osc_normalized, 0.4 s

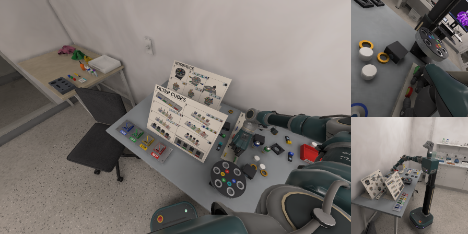R 320 -444 11, -1 -1 -100, -67 74 0, 20, tips 17 22 107, 17 72 108, 6 43 74, -10 40 66, -21 39 60. Base. Head -14 51. Camera 127 -25 679, 61 -15 -78, -24 -97 0

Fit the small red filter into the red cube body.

[0.000, 0.000, 0.000, 0.000, 0.000, 0.000, 0.74, 0.011, 0.034, 0.000, 0.007, -0.036, 0.000, 0.000, 0.000, 0.000, 0.000, 0.000, 0.000, 0.000, 0.000, 0.000, 0.000, 0.000, 0.000, 0.000, 0.000]
